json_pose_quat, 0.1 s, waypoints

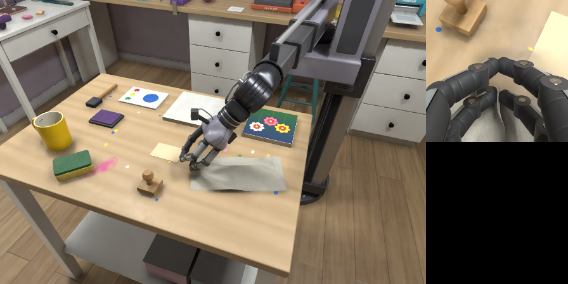R 305 827 807, 55 32 -77, 47 -88 -3, 0, tips 18 -3 148, 18 7 148, -18 8 148, -18 -8 148. Camera 72 1314 1340, 24 -71 -66, -94 -33 1
{"arm": {"position": [0.305, 0.827, 0.807], "rotation": [0.097, -0.914, -0.220, -0.326], "gripper": 0.000, "thumb": [0.018, -0.003, 0.148], "index": [0.018, 0.007, 0.148], "middle": [-0.018, 0.008, 0.148], "ring": [-0.018, -0.008, 0.148]}}

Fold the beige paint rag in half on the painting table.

{"arm": {"position": [0.304, 0.825, 0.806], "rotation": [0.067, -0.916, -0.213, -0.333], "thumb": [0.018, 0.012, 0.140], "index": [0.018, -0.016, 0.137], "middle": [-0.018, -0.014, 0.138], "ring": [-0.018, 0.013, 0.137]}}
